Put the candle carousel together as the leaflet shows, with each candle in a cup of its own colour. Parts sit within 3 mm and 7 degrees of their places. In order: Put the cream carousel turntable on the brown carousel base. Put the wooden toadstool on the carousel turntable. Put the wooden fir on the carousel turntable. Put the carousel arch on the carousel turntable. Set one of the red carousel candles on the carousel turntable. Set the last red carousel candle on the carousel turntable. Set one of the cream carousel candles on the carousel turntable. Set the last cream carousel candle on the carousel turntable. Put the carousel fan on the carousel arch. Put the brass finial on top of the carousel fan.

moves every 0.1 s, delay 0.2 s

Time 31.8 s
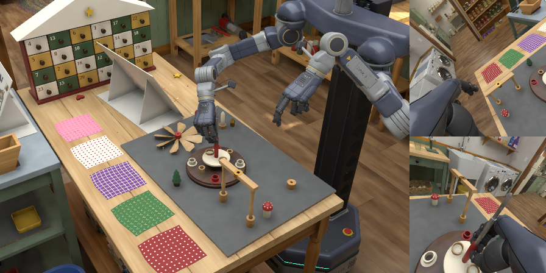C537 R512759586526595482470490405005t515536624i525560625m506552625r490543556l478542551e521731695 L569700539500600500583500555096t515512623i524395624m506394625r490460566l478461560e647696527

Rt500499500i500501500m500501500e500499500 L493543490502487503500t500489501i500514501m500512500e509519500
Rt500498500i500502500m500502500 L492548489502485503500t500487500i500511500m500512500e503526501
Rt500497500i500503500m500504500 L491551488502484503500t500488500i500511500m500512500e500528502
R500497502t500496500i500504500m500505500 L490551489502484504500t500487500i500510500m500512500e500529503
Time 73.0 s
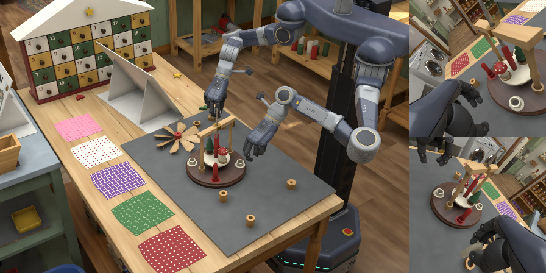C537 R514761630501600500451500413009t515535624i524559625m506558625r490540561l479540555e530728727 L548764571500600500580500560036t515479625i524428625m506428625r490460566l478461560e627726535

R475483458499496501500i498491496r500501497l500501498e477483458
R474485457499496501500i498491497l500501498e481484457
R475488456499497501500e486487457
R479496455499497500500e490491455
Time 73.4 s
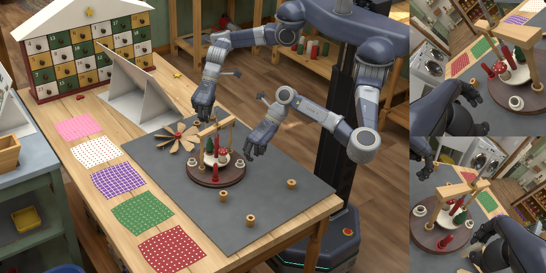C537 R503754613500600500457500410008t515535624i524559625m507558625r490540559l479540553e521722713 L548764571500600500580500560036t515479625i524428625m506428625r490460566l478461560e628726535

R484503455r499501499l500501499e494494456
R489509463499499501500
R494511473
R498508487r500502499
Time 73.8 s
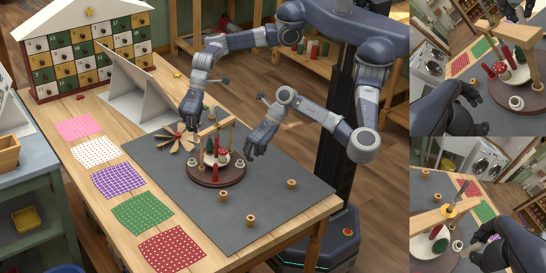C537 R493752591501600499461500408008t515535624i524559625m507558625r490541557l478542551e516717690 L548764571500600500580500560036t515479625i524428625m506428625r490460566l478461560e628726535

hold
hold
hold
hold
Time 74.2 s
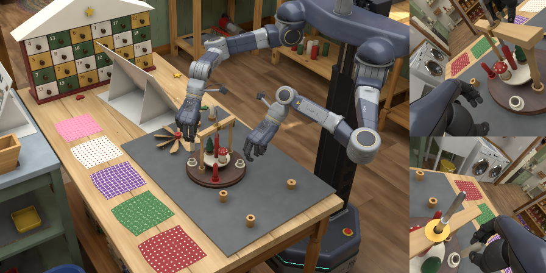C537 R492755585500600499461499408008t515535624i524559625m507558625r490543556l478542551e516718686 L548764571500600500580500560036t515479625i524428625m506428625r490460566l478461560e628726535

R501500500
R501506501499500501500
R500516502498500501500
R499521503498501501500
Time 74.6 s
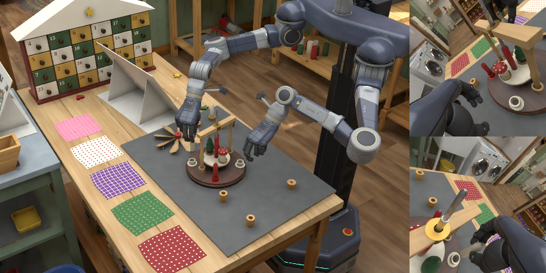C537 R491757585500600498461498408008t515535624i524559625m507558625r490543556l478542551e516719687 L548764571500600500580500560036t515479625i524428625m506428625r490460566l478461560e628726535

R499520503498501501500
R500517502e503508503
R501515501e502505501
R501514501
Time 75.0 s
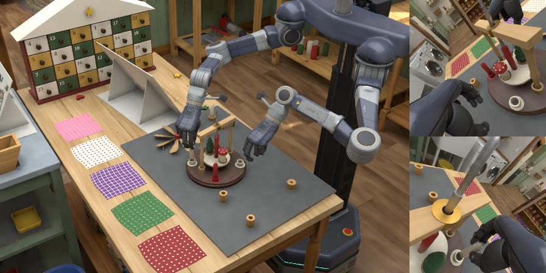C537 R491765586498600496460495408008t515535624i524559625m507558625r490543556l478542551e518724689 L548764571500600500580500560036t515479625i524428625m506428625r490460566l478461560e628726535

R501514501
R501511501
hold
hold
